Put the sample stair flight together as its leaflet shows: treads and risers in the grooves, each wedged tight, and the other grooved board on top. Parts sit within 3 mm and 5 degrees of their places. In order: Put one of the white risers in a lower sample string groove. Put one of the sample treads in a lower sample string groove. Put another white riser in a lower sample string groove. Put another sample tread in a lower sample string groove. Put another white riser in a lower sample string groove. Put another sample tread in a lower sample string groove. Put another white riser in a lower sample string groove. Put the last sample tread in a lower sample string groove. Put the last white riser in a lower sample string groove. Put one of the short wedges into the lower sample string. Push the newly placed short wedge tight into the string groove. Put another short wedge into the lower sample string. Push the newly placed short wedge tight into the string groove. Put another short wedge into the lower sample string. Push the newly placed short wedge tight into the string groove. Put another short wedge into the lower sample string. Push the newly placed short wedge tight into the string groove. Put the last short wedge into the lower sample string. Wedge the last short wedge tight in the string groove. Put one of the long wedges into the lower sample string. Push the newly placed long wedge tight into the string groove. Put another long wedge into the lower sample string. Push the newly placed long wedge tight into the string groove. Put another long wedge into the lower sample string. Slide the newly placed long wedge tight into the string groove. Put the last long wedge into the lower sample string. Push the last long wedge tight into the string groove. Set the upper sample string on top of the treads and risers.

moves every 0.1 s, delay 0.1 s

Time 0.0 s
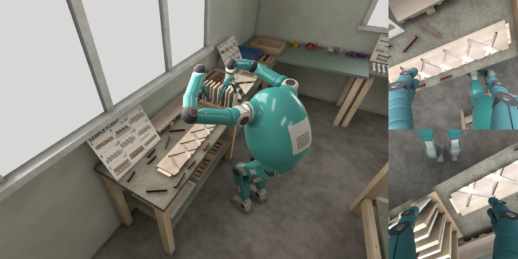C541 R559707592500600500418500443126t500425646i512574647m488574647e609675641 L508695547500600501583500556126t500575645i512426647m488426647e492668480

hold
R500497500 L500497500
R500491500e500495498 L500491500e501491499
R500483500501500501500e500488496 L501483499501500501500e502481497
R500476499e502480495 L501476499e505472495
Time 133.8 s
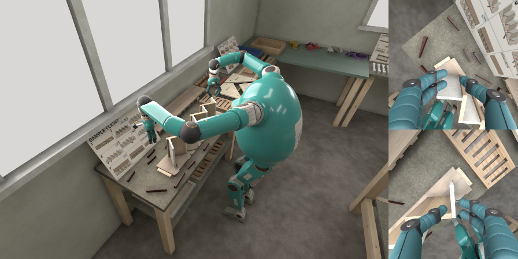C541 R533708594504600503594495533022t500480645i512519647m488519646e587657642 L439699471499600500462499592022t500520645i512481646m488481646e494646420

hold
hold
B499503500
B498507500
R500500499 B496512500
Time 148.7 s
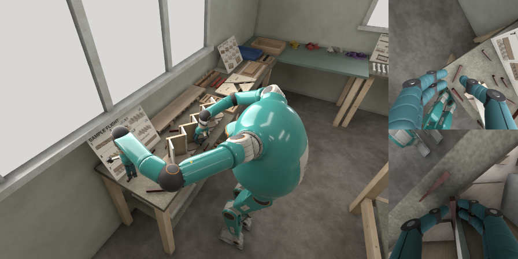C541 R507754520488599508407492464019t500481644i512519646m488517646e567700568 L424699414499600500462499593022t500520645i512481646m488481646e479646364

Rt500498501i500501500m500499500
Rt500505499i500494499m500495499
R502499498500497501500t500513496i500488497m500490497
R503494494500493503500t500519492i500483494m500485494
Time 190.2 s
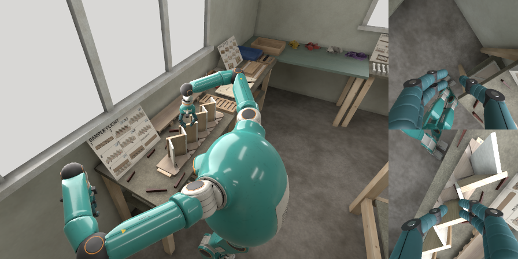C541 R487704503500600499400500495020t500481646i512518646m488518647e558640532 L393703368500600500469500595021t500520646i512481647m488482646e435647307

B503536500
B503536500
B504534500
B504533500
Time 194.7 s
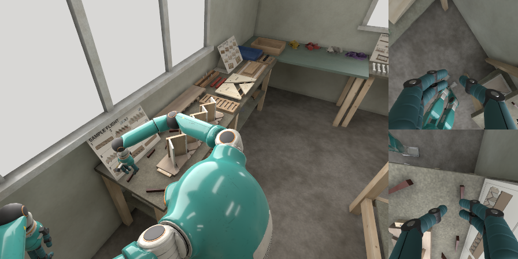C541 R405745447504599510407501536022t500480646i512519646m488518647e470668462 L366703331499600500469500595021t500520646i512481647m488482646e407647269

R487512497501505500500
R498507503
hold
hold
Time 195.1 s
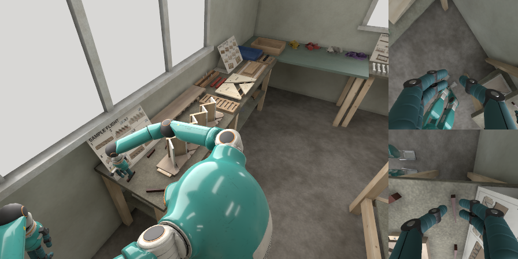C541 R401750446505599511409501541022t500480646i512519646m488518647e467671458 L366703331499600500469500595021t500520646i512481647m488482646e407647269

R500500500
hold
hold
hold
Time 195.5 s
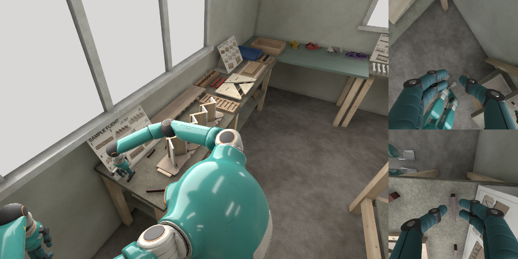C541 R401750446505599511409500541022t500480646i512519646m488518647e467671458 L366703331500600500469500595021t500520646i512481647m488482646e407647269

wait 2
R500507501
R501513503
R502515503500499500500
R501514503
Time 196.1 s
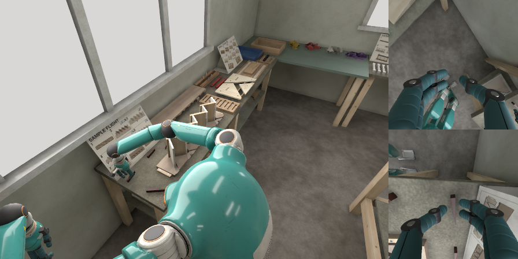C541 R401753447505599511409500541022t500480646i512519646m488518647e468674458 L366703331500600500469500595021t500520646i512481647m488482646e407647269

R500513502
R500512501
hold
R500502500
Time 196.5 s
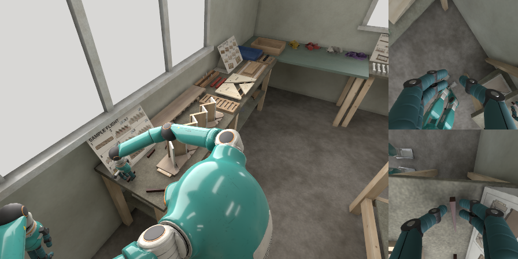C541 R401758447505599511408500540022t500480646i512519646m488518647e468676457 L366703331500600500469500595021t500520646i512481647m488482646e407647269

hold
hold
Rt500504500i500496500m500496500
Rt500505500m500495500
Rt500505500i500496500
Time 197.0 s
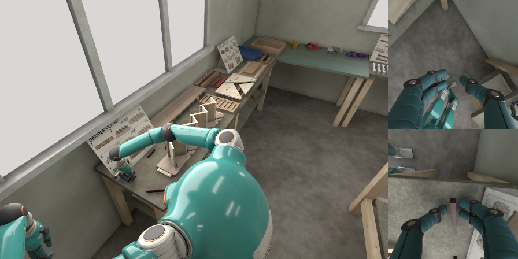C541 R401759447505599511408500540017t500482646i512517646m488516647e468677456 L366703331500600500469500595021t500520646i512481647m488482646e407647269

Rt500505500i500495500m500495500
Rt500505500m500495500
Rt500505500i500495500m500495500
Rt500505500i500495500m500495500
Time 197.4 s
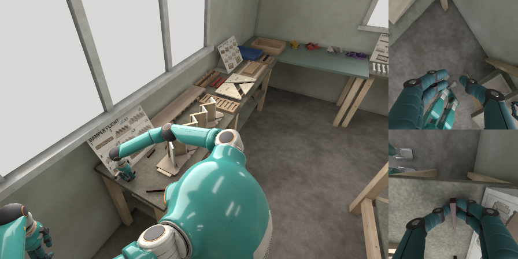C541 R401759447505599511408500540007t500488646i512512647m488511647e468677456 L366703331500600500469500595021t500520646i512481647m488482646e407647269

Rt500501500i500499500m500499500
Rt500510495i500493497m500492496
Rt500519489i500486493m500485492
Rt500525485i500481490m500480490
Rm500481491
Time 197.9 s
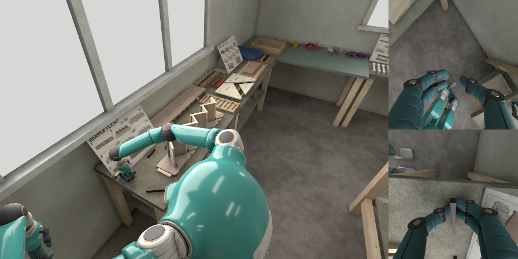C541 R401759447505599511408500540004t500489645i512511646m488510646e468677456 L366703331500600500469500595021t500520646i512481647m488482646e407647269

Rt500523487
hold
hold
R500489499500499500500e499490504
R501482496
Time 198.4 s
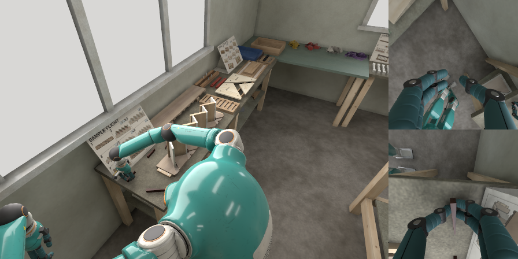C541 R401759447505599511408500540003t500490645i512511646m488510646e467675457 L366703331500600500469500595021t500520646i512481647m488482646e407647269

R501495489501497500500
R503512482500496500500
R507509478500497500500
R512496479
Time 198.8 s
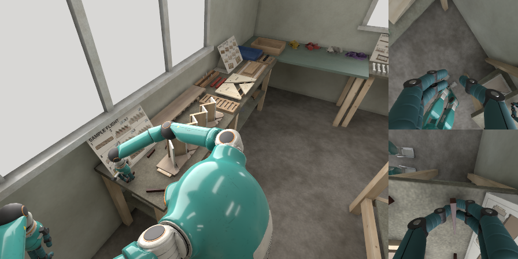C541 R402757443504599511407500536003t500490645i512511646m488510646e467675457 L366703331499600500469500595021t500520646i512481647m488482646e407647269

R521491487500498500500
R529493495500495500500
R532496500500493500500e518490526
R533497502500493500500e518490524
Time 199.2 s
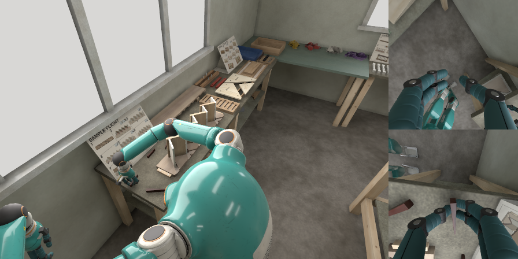C541 R411755437503599512405499532003t500490645i512511646m488510646e471672463 L366703331500600500469500595021t500520646i512481647m488482646e407647269

R532497502500493501500e519492523
R532499502500493500500e520494521
R533499504500492500500e520495519
R532499504500492500500e521494519
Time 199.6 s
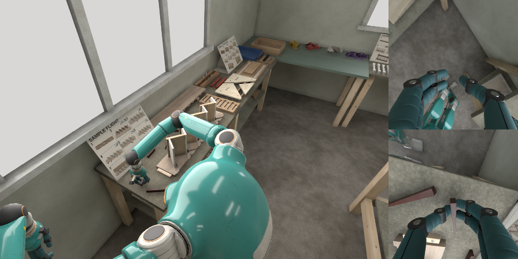C541 R427754438500599512402498519003t500490645i512511646m488510646e482668476 L366703331500600500469500595021t500520646i512481647m488482646e407647269

R532500504500493500500e520495517
R532499504500493500500e521495516
R532497505500492500500e522493516
R532498506500491500500e523493515
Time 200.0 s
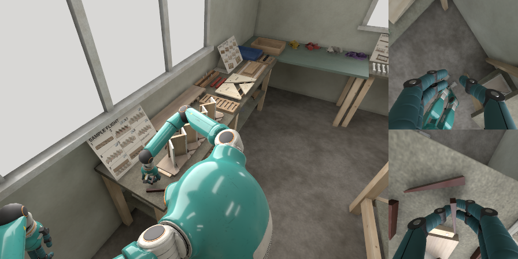C541 R441753440497599512400496507003t500490645i512511646m488510646e492665483 L366703331499600500469500595021t500520646i512481647m488482646e407647269

R532499506500492500500e524494515
R531498506500492501500e524493514
R531498507500492500500
R530496509500491500500
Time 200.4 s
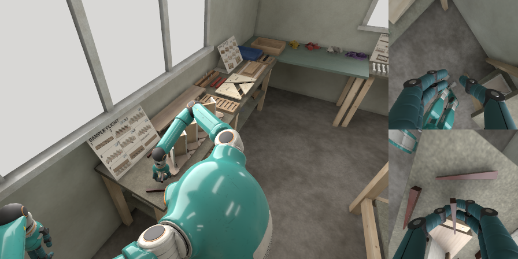C541 R454752442495599512400495496003t500490645i512511646m488510646e500663488 L366703331500600500469500595021t500520646i512481647m488482646e407647269

R529496510500491501500
R529496511500491501500
R528495512500490500500
R528494514500490500500
